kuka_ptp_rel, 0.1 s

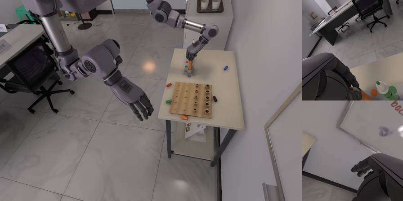R joints -11 4 136 2 -88 3, 380 -281 357, 0 0 -100, 100 0 0, 96, tips 15 -12 123, 26 105 124, 5 106 125, -16 106 122, -40 102 103. L joints 22 15 54 34 -109 -148, 378 370 132, 0 0 -100, 77 64 0, 2, tips 19 -39 124, 22 -59 126, 5 -51 124, -12 -43 55, -28 -41 51. Torso joints 668. Base. Camera 658 -564 849, -38 51 -77, 87 49 -10

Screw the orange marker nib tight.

R: PTP_REL {A1 0.03, A2 0.08, A3 -0.01, A4 0.05, A5 0.00, A6 0.05}
L: GRIP(3.1)
